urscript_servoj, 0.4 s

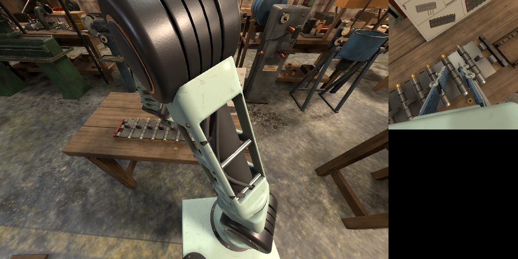R joints -56 24 -23 119 -39 30 96, 494 175 113, 46 -24 -85, -46 -89 0, 34. Torso joints 360. Base. Camera -4 129 641, 64 -5 -77, -8 -100 0
servoj([-0.9733, 0.4192, -0.4052, 2.0779, -0.6884, 0.5205, 1.6787])
rq_move(193)
set_torso([0.360])
set_base([0.000, 0.000, 0.0000])

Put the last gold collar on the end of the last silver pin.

servoj([-1.3817, 0.4778, -0.5238, 2.1856, -0.8402, 0.7056, 2.2413])
set_base([0.000, 0.000, 0.0001])
